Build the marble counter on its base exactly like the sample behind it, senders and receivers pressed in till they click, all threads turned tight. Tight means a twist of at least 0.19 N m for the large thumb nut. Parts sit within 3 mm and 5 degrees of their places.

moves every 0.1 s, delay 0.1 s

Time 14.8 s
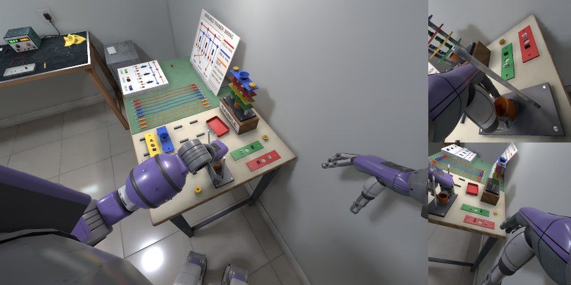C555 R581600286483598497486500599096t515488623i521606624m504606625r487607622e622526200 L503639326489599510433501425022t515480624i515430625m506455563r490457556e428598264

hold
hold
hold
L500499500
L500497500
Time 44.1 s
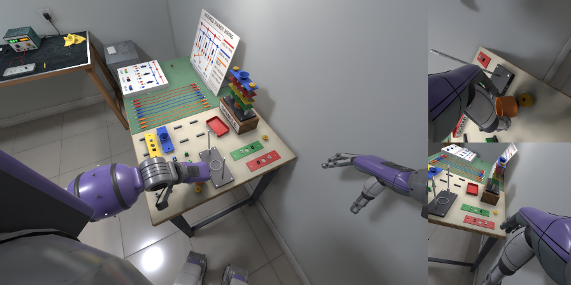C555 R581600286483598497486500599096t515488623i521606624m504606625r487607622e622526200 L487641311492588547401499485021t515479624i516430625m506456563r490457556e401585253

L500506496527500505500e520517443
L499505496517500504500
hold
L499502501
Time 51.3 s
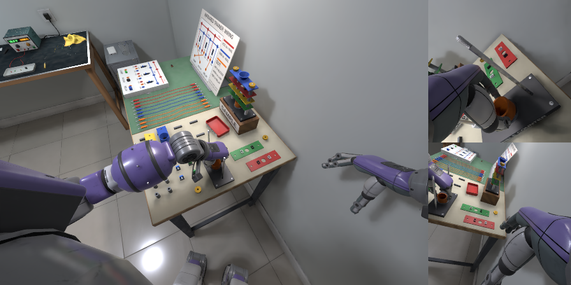C555 R581600286483599497486500599096t515488623i521606624m504606625r487607622e622526200 L503640325494599513409500459021t515479624i514430625m507455563r490457556e418589275

L499503503494500497500
L499503502496500498500
hold
hold
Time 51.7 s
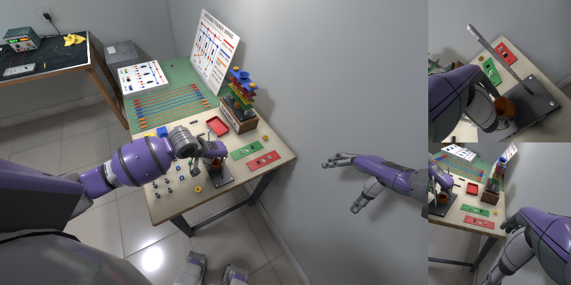C555 R581600286483599497486500599096t515488623i521606624m504606625r487607622e622526200 L503641326497600506409500459021t515479624i514430625m507455563r490457556e418588277

L500500500
L500500500501500500500
hold
hold
hold
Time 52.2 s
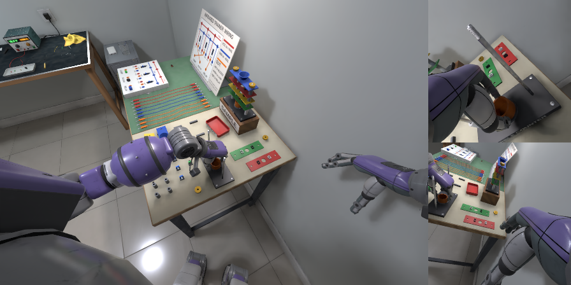C555 R581600286483598497486500599096t515488623i521606624m504606625r487607622e622526200 L503640326497600507409500459021t515479624i514430625m507455563r490457556e418588277

hold
Lt501491499i502510498
L500501499t500498500i500502500
Lt500501500i500499500
Lt500501500i500498500
Lt500502500i500498500
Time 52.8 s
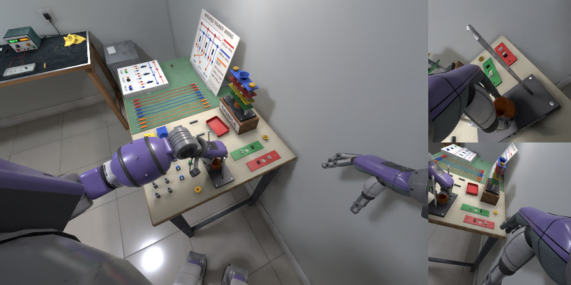C555 R581600286483599497486500599096t515488623i521606624m504606625r487607622e622526200 L503641326497600507409500459024t514480624i514428626m507455563r490457556e417588277

L500500501t500502500i500498500
L500497501t500506500i500493500m500501503r500501502
L500493500t500508500i500491500m500500506r500502506
L500489500t501506500m500501507r500503507
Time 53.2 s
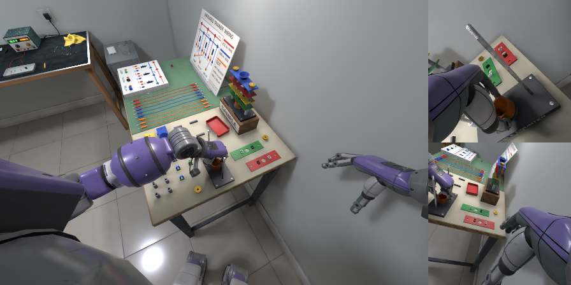C555 R581600286483599497486500599096t515488623i521606624m504606625r487607622e622526200 L503640326497600507409500459030t514484624i514423626m507456565r490458557e417588277

L500488500m500500506r500502506
L500491500i501499500m500500505r500501504
Lr500500503
hold
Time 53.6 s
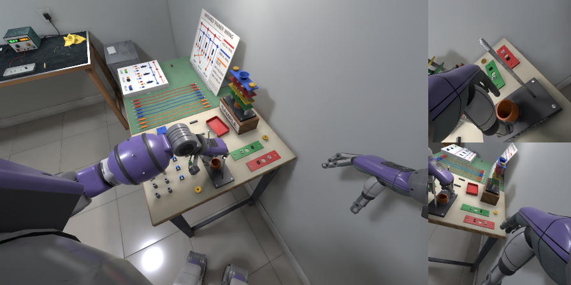C555 R581600286483599497486500599096t515488623i521606624m504606625r487607622e622526200 L503636326497600507409500459037t515489624i515418626m507456573r490460565e417587278

Lm500500501
L499499500t500497500i500502500
L492495497t500491500i500508500
L483490493t500488500i500512500
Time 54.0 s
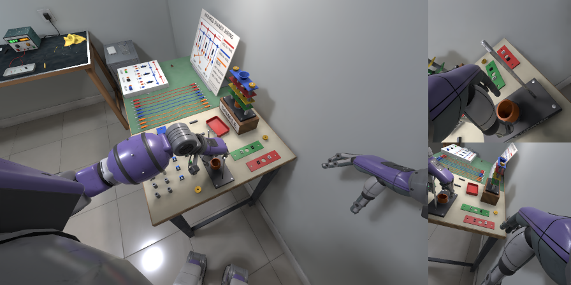C555 R581600286483598497486500599096t515488623i521606624m504606625r487607622e621526200 L501635325497600507409500459032t515486624i515421626m507456574r490460566e415587277

L469489489498502499500t500489500i500512500
L457491487495504498500t500492500i500506500
L450494490491508497500t500498500i500504499
L451496494487510496500
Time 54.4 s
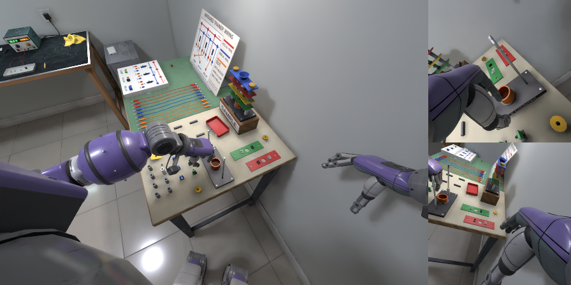C555 R581600286483598497486500599096t515488623i521606624m504606625r487607622e622526200 L488632321499600503407500462016t515475624i515431626m507456574r490460566e405580275

L454497499485511495500t500498499i500506499
L458497502485511495500t500499500i499500500
L459498503485511496500t500497500i500502500
L461500503485512497500t500492499i501506499m500500497r500500498
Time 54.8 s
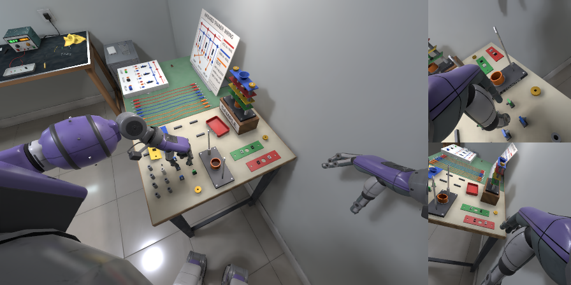C555 R581600286483598497486500599096t515488623i521606624m504606625r487607622e622526200 L470630320504598483403500477014t515474624i515435625m507456574r490460566e393566276

L462503503484512498500t499500500i500498500m499500500r500500501
L465507502485511498500r500500501
L472515501488509499500t500504501i499495501m500500502r500500501
L482522500492506500500
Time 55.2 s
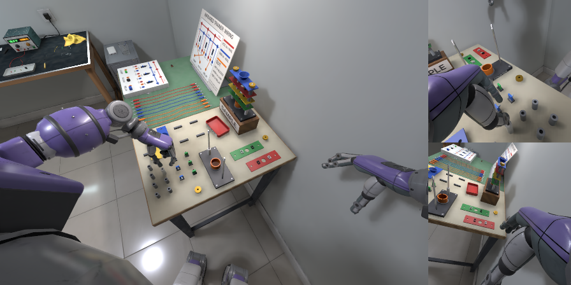C555 R581600286483599497486500599096t515488623i521606624m504606625r487607622e622526200 L454633321503592461400500494013t515473624i515433625m506456574r490460566e396566280

L491523500496503500500
L497519500
L500511500500500501500
hold
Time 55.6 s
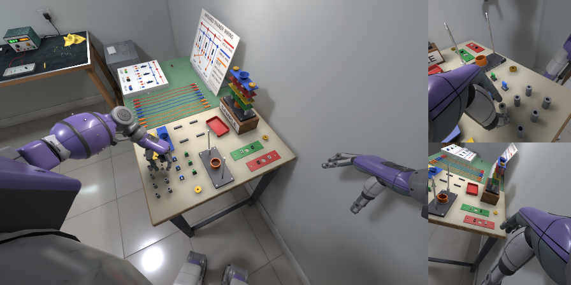C555 R581600286483599497486500599096t515488623i521606624m504606625r487607622e622526200 L452640320502591458400500497014t515474625i515432625m506456574r490460566e400570281

hold
hold
Lt500494500i500505500
L500500500500501500500
Lt500494500i501506500
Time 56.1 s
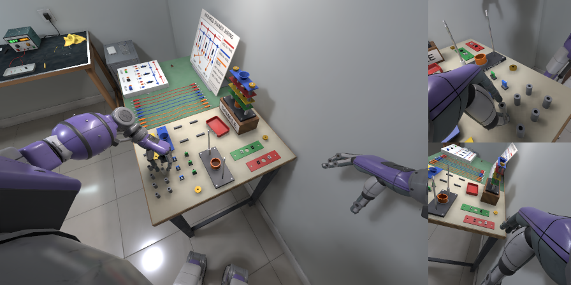C555 R581600286483599497486500599096t515488623i521606624m504606625r487607622e622526200 L452640320501591458400500497009t515470625i515436626m506456574r490460566e400570282

L500500500500500500500t500495500i501506500
Lt500495500i501506500
Lt499495500i500506500
Lt500497499i500503499
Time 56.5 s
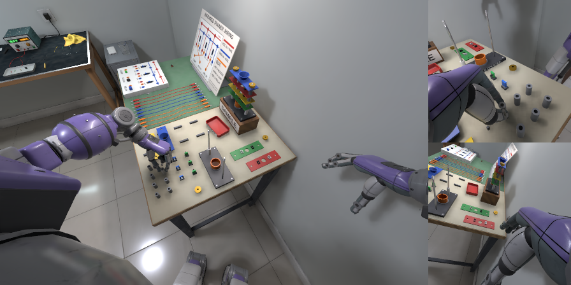C555 R581600286483599497486500599096t515488623i521606624m504606625r487607622e622526200 L452640320501591458400500497002t515466625i516441626m506456574r490460566e400570282

Lt501492497i501508497m500500498r500500498
Lt501488495i502512495m500500497r500500497
Lt501487495i502513495m500500497r500500497
L500498500t501486496m500500497r500500497
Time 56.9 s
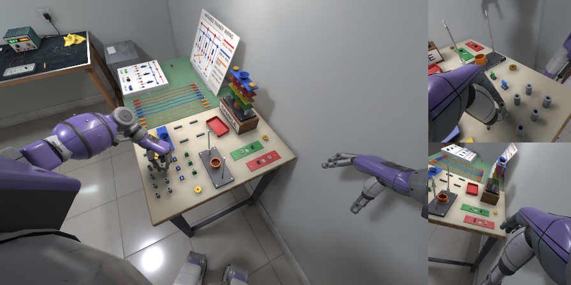C555 R581600286483599497486500599096t515488623i521606624m504606625r487607622e622526200 L452640320501591458400500497001t515465624i516442625m506456572r490460564e400570282

L501487500m500500497r500500497
L505474499500499500500m500500497r500500497
L518465498t502487496m500500497r500499497
L532462496500498500500
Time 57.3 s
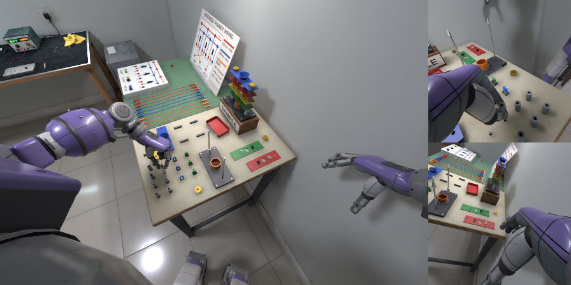C555 R581600286483599497486500599096t515488623i521606624m504606625r487607622e622526200 L455631320501591458400500496001t515465624i516442625m507456568r490460560e397567281

L543462496500497500500m500500497r500499497
L547464495500497499500
L548465495499497499500m500500497r500499498
L547466495499497499500
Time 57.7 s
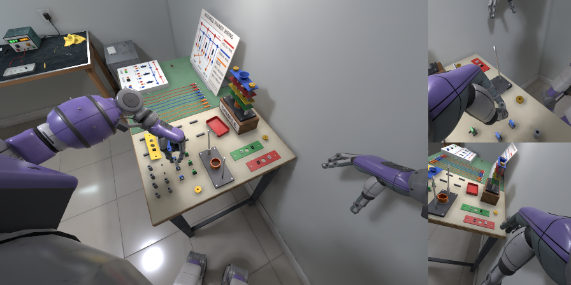C555 R581600286483599497486500599096t515488623i521606624m504606625r487607622e622526200 L473616318503591458400500492001t515465624i516442625m507456565r490458557e399566285

L549466495500497500500
L548467495500497500500m500499498r500499499
L549466495500497499500
L548467495500497499500
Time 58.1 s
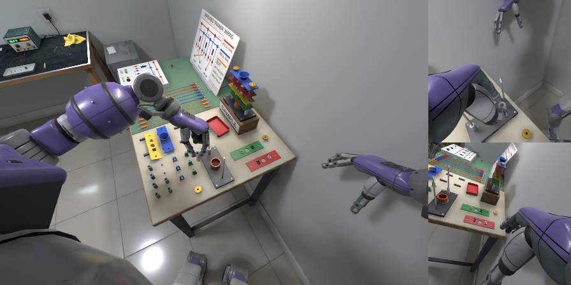C555 R581600286483599497486500599096t515488623i521606624m504606625r487607622e622526200 L491604316504591458401499489001t515465624i516442625m507455563r490457556e405568290

L543474495
L537482496500498500500
L523497498
L509509499
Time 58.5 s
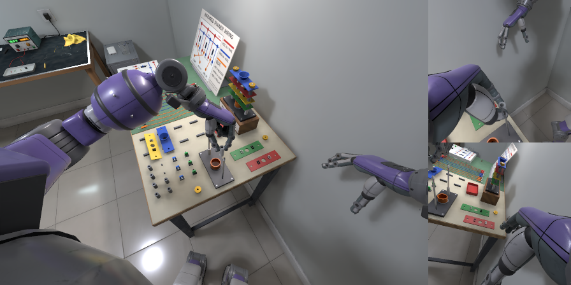C555 R581600286483599497486500599096t515488623i521606624m504606625r487607622e621526200 L508595314505591458401499486001t515465624i516442625m507455562r490457555e418571299

L501510499
hold
L500501500
hold
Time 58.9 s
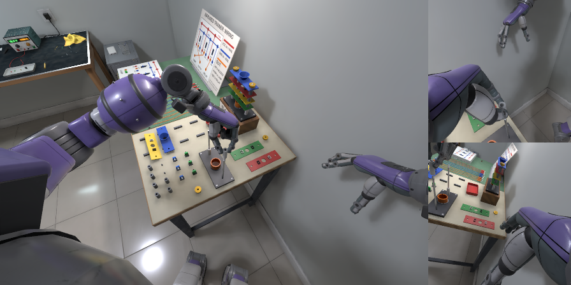C555 R581600286483599497486500599096t515488623i521606624m504606625r487607622e622526200 L508597313506591458401500486001t515465624i516442625m507455562r490457555e419572298

hold
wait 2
L499501500499499499500
L499503500
L500505500
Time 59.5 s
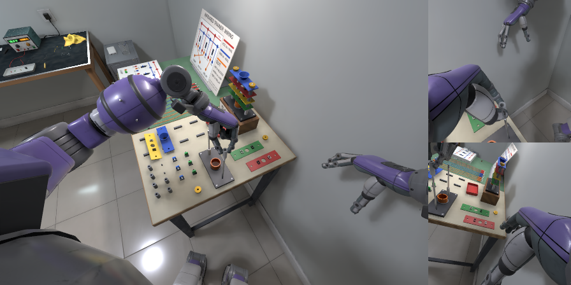C555 R581600286483599497486500599096t515488623i521606624m504606625r487607622e622526200 L508598313507590458401500485001t515465624i516442625m507455562r490457555e418572297

L500506500
L500506499
L500505500
hold
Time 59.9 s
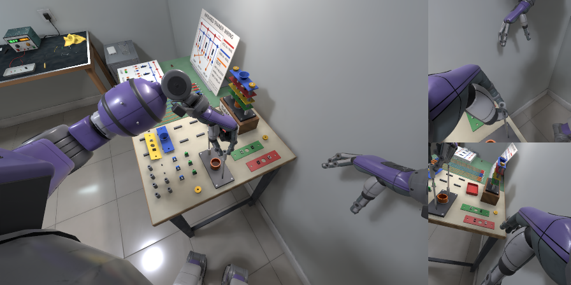C555 R581600286483599497486500599096t515488623i521606624m504606625r487607622e622526200 L508600313507590458401500485001t515465624i516442625m507455562r490457555e418573297

hold
hold
L500510500
L500520500
